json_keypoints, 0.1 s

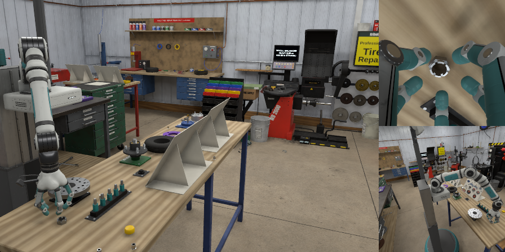R 538 -386 66, 0 0 -100, 9 100 0, 52, tips 0 -34 146, 32 -11 146, 20 27 147, -20 27 147, -32 -11 147. Base. Camera 1400 -1143 670, -38 88 -27, 92 40 1
{"arm": {"points": [538.0, -385.8, 185.6, 534.5, -421.3, 65.5, 541.3, -349.9, 65.6], "thumb": [0.0, -33.9, 146.4], "index": [31.8, -10.6, 146.3], "middle": [20.0, 27.3, 146.9], "ring": [-19.8, 27.4, 146.7], "little": [-32.2, -10.7, 146.8]}, "base": [0.0, 0.0, 0.000]}

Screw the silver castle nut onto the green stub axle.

{"arm": {"points": [543.2, -381.0, 175.4, 539.8, -416.5, 55.4, 546.0, -344.9, 55.5], "thumb": [0.0, -34.3, 146.4], "index": [31.4, -11.0, 146.3], "middle": [20.3, 27.2, 146.9], "ring": [-19.5, 27.0, 146.6], "little": [-32.3, -10.8, 146.7]}, "base": [0.0, 0.2, 0.000]}
